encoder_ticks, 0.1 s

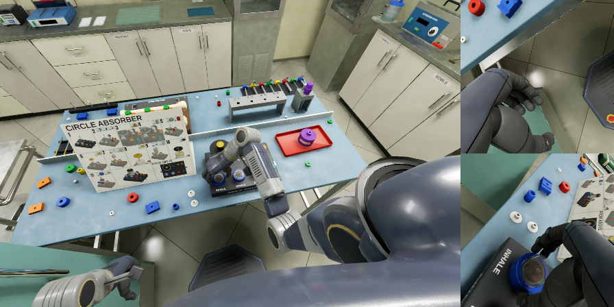R joints -8 15 7 84 35 -94 -81, 422 -79 72, 0 0 -100, 5 100 0, 58, tips 16 10 125, 24 83 125, 7 83 125, -10 41 57, -22 41 52. L joints -26 -51 26 133 19 -76 7, 158 253 93, -47 0 -88, -88 0 47, 40, tips 15 -19 124, 21 -74 125, 4 -74 126, -12 -75 122, -27 -77 109. Torso joints 739. Base. Head -18 56. Camera 101 -21 738, 52 -17 -83, -31 -95 0
1952,2216,2129,3005,2449,974,1121,58,16,10,125,24,83,125,7,83,125,-10,41,57,-22,41,52,1756,1463,2349,3563,2268,1183,2126,40,15,-19,124,21,-74,125,4,-74,126,-12,-75,122,-27,-77,109,739,0,0,2048,1840,2689

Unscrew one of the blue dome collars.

1909,2108,2139,3123,2390,1150,1400,58,16,10,125,24,83,125,7,83,125,-10,40,61,-21,40,56,1756,1464,2350,3562,2268,1182,2126,40,15,-19,125,21,-74,126,4,-74,126,-12,-75,122,-27,-77,109,739,0,0,2048,1840,2688
